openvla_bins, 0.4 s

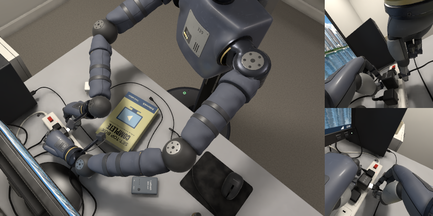R -343 66 1041, -27 64 72, -76 -60 24, 3, tips 16 34 124, 16 59 125, 7 45 63, -10 43 55, -22 42 51. L -389 108 1008, -46 3 89, 67 66 33, 0, tips 14 -37 124, 16 -56 126, 6 -43 74, -10 -40 66, -21 -39 59. Base. Camera 1028, 7 -47 -88

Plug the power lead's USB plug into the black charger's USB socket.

126 129 127 128 130 131 0 128 128 128 128 128 128 128 128 128 128 128 128 128 128 128 128 128 128 128 128 128 0 128 128 128 128 128 128 128 128 128 128 128 128 128 128 128 128 128 128
